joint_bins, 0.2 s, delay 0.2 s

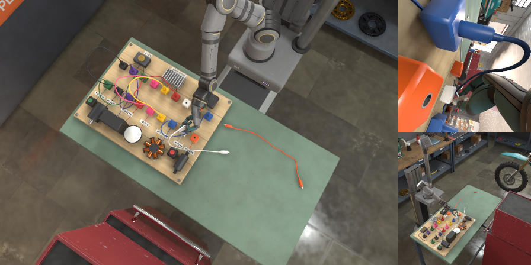R joints -117 -45 -128 123 -18 -35 -89, 573 -82 41, 72 -46 -52, 61 78 15, 1, tips 10 30 103, 15 49 104, 6 38 53. Torso joints 531. Base. Camera 785 127 1159, -20 -12 -97, -54 84 0

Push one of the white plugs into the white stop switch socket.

128 128 128 128 128 128 128 0 128 128 128 128 128 128 128 128 128 128 128 128 128
